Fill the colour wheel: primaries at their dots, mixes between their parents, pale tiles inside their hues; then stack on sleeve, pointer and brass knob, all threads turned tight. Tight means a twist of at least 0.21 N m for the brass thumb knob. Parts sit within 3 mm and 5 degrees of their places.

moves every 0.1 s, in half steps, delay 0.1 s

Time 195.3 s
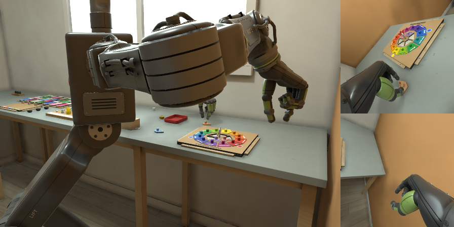C514 R565540398500600500597500525013t515527624i515567625m507544574r490540566l478539560e503505326 L545584574500600500442500582013t515472624i515434626m506456574r490460566l478461560e463528576

L497520499
L497512499t500495500i500506500
Lt500495500i501506500
Lt500495500i501506500
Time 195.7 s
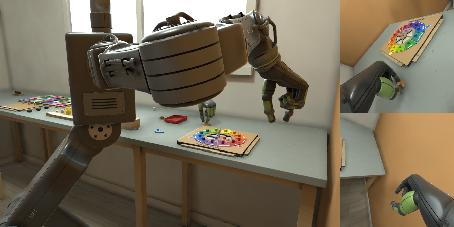C514 R565540398500600500597500525013t515527624i515567625m507544574r490540566l478539560e503505326 L546589574500600500443500582005t515468624i515439626m506456574r490460566l478461560e464530576

Lt500495500i501507500
Lt500497499i500505498
Lt501492497i502509496m500500497r500500497l501500498
hold
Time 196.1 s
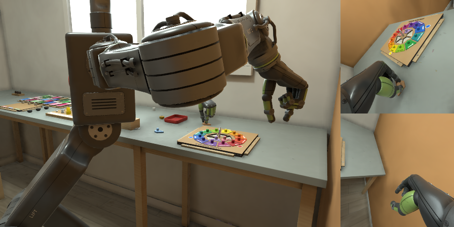C514 R565540398500600500597500525013t515527624i515567625m507544574r490540566l478539560e503505326 L546589574500600500443500582001t515466625i516443627m506456574r490460566l478461560e464530576

L499494498t501493498i501506498m500500497r500500497l501499497
L499472491t500495499i500504499m500500497r500500497
L501446483502504499500t499499501i499499501m500500503r500500503l500500502
L502456485t500498501i500501501l500501503
